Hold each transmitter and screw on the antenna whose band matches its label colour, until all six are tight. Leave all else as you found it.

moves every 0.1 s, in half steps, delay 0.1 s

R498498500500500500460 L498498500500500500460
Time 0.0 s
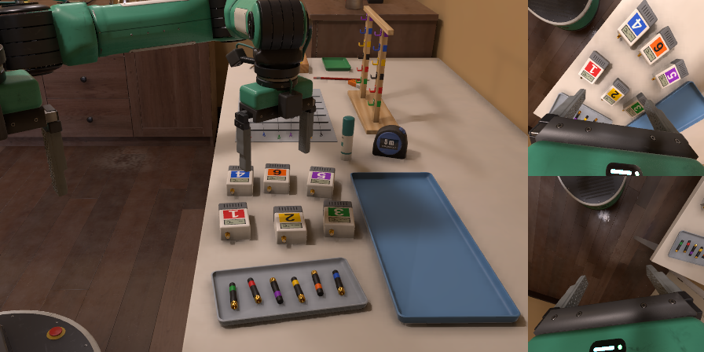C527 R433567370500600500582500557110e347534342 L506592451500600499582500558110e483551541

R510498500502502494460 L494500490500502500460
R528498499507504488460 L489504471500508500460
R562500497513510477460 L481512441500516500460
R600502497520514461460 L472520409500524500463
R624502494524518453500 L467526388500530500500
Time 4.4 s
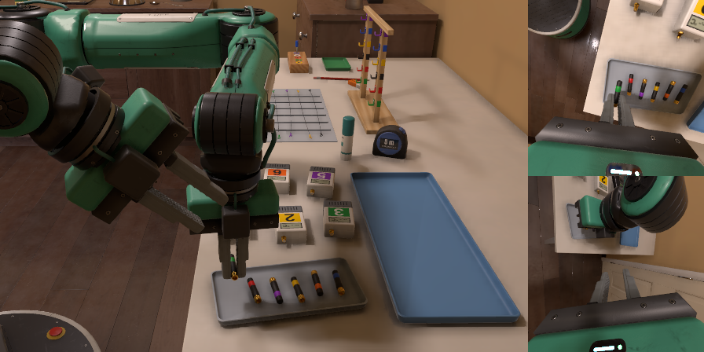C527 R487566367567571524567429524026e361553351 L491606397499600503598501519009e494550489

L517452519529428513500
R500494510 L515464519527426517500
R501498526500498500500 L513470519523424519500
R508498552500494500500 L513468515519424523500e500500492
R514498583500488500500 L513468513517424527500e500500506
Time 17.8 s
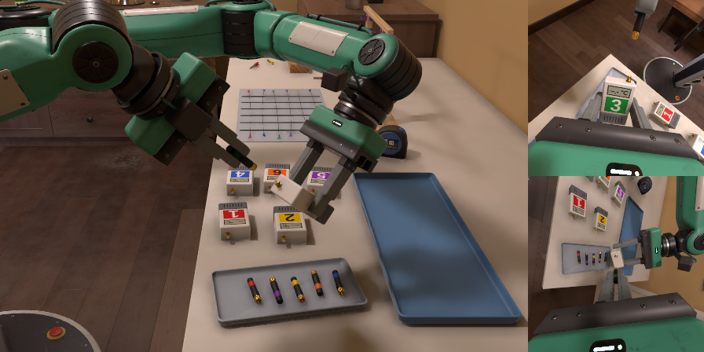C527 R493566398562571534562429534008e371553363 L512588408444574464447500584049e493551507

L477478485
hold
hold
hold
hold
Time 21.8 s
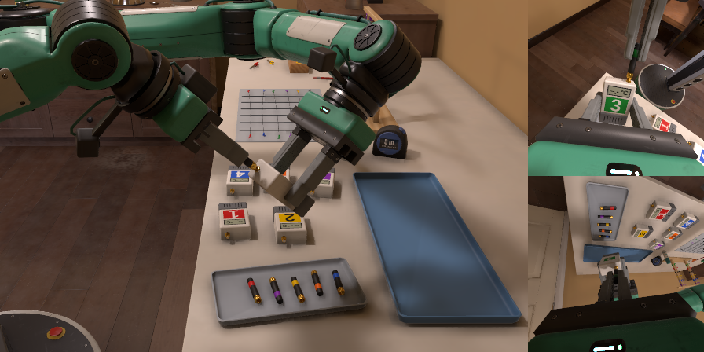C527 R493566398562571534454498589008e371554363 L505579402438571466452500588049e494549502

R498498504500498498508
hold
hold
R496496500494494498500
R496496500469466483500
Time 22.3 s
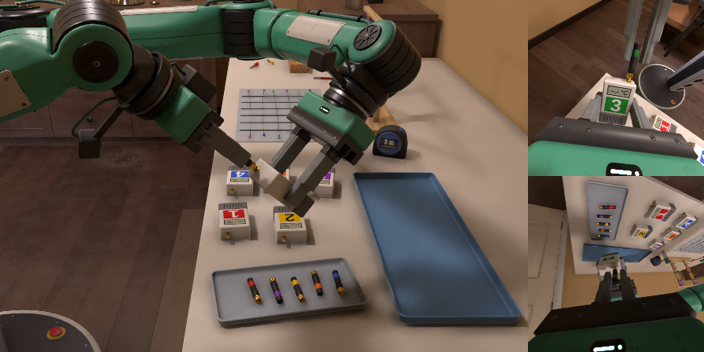C527 R493566399562571534453499588016e371554363 L505579401438571466452500588049e494549502

R496498500441434467500
R496498500430420461500
R496498500428418459500
R496498500428418459500
R496498500428418461500
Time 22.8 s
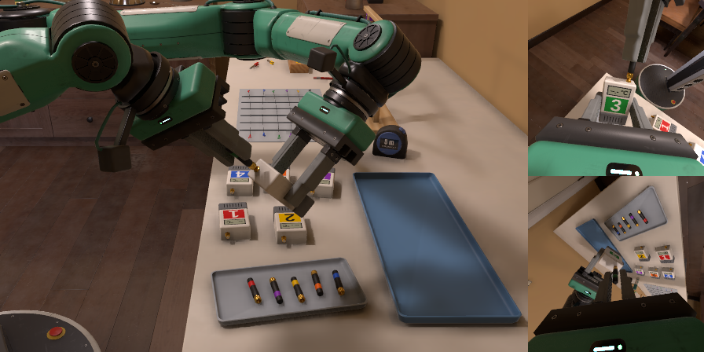C527 R493566399562570534422556527016e371554362 L505579401438571466452500588049e494549502

R498496502426418461500
R498496502426418459500
R496498502428418459500
R496498500428418461500
R496498500428418461500
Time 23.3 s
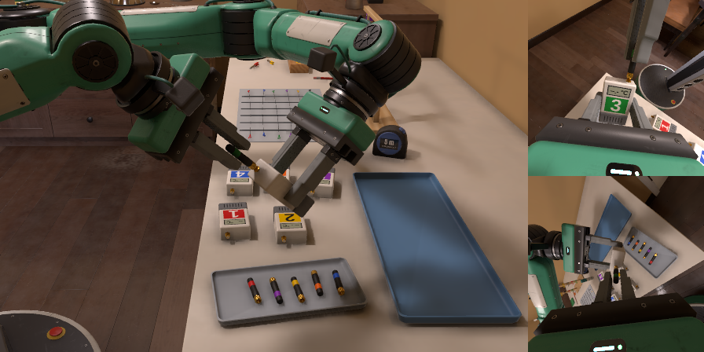C527 R493566399562571534466563430016e371553362 L505579401438571466452500588049e494549502

R496498502428418459500
R496498502428418459500
R496496500428418461500
R496496500428418461500
R498498502428416459500
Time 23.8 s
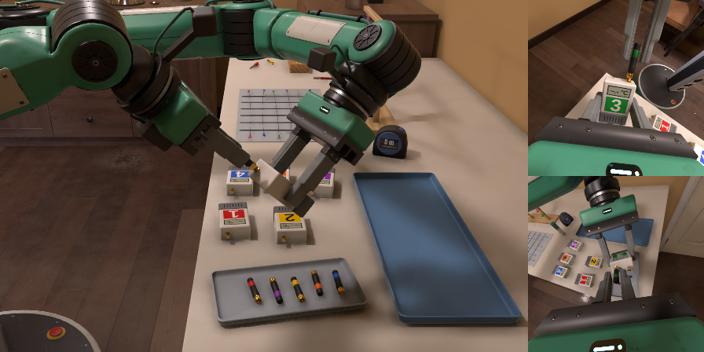C527 R493566399562571534549499413016e371553362 L505579401438571466452500588049e494549502

R498498502428418459500
R496498500428418461500
R496498500426418461500
R496498502428418461500
R496496502428418461500
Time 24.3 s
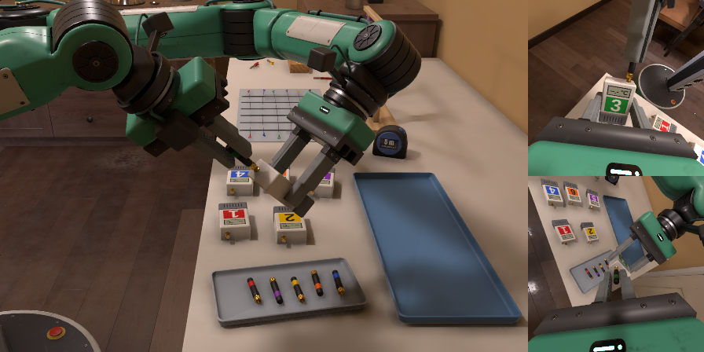C527 R493566399562571534576436494016e371552362 L505579401438571466452500588049e494549502

R496496500428418459500
R496498500428418459500
R496498500432424463484
R496498502457452478500
hold
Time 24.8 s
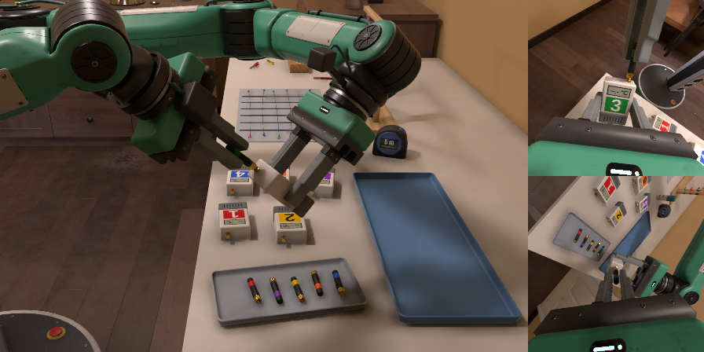C527 R493566399562571534523442578009e371552362 L505579401438571466452500588049e494549502

hold
R498498502506506502500
R498498502531534517500
R496498502559566533500e506510508
R496498502570580537500
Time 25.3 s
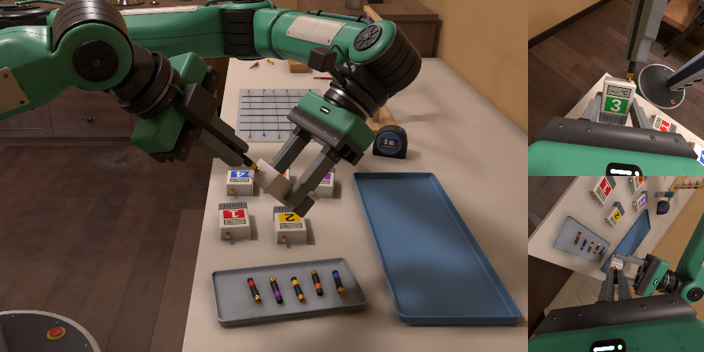C527 R493566399562571534540435565008e371552362 L505579401438571466452500588049e494549502

R496498502572582539500
R496498500574580539500
R498498502574582539500
R496498502572582539500
R496498502572582539500
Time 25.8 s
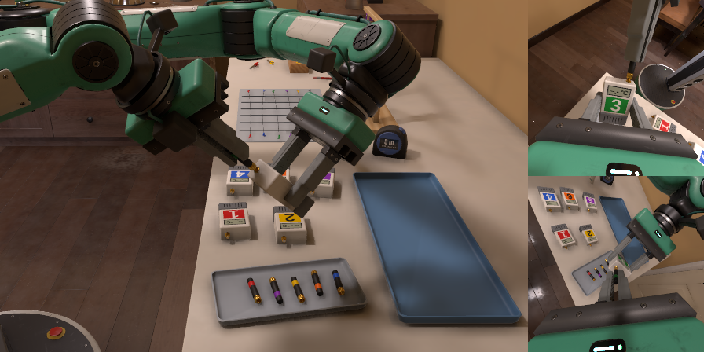C527 R493566399562571534578447467008e371553363 L505580401438571466452500588049e494549502

R496498502574582539500
R496498502574582539500
R496498502572580539500
R496498502572580539500
R496498502572582539500
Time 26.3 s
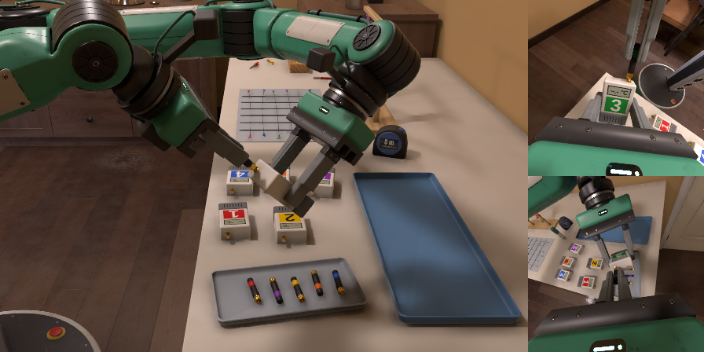C527 R493566399562571534521527406008e371553362 L505580401438571466452500588049e494549502

R496498502574582539500
R496498502574582539500
R496498502574582541500
R496498504572580539500
R496498504572582539500
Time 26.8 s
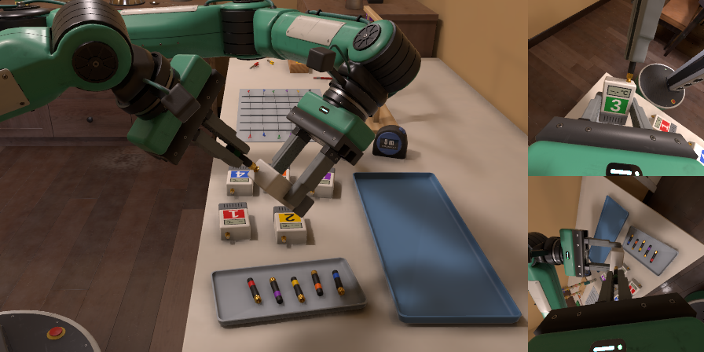C527 R493566398562571534447570452008e371553362 L505579401438571466452500588049e494549502

R496498502574582539500
R496498502574580539500
R496498502574580539500e508510508
R496498504574582539500 Le500496492
R496498504574582539500
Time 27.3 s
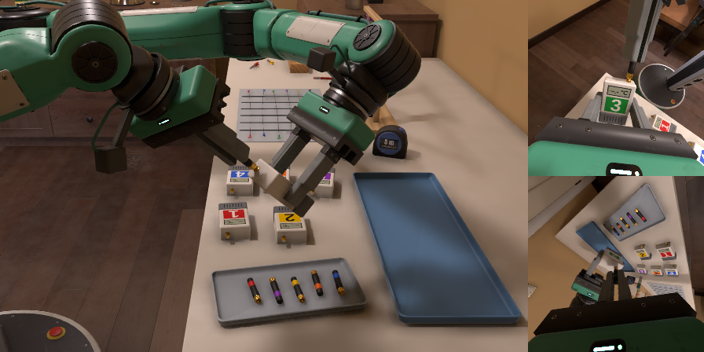C527 R493566399562571534425541552008e371553362 L505580402438571466452500588049e494549502

R496496502568576537510
R496498502543546524508
hold
hold
R496496500494494496500
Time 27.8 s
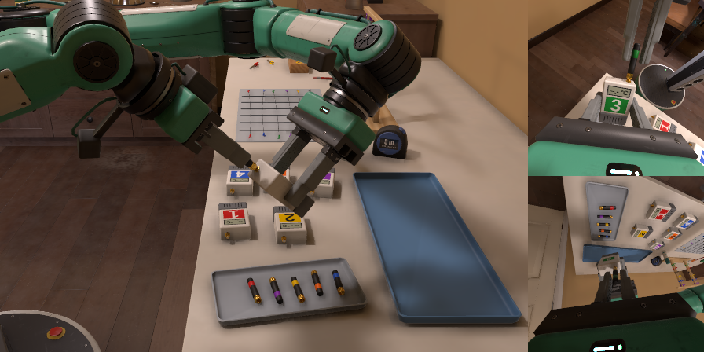C527 R493566399562571534453498588016e371553363 L505579401438571466452500588049e493548502

R496496500469464483500
R496498500441434467500
R498498502430420461500
R498498502428418459500
R496496502428418459500
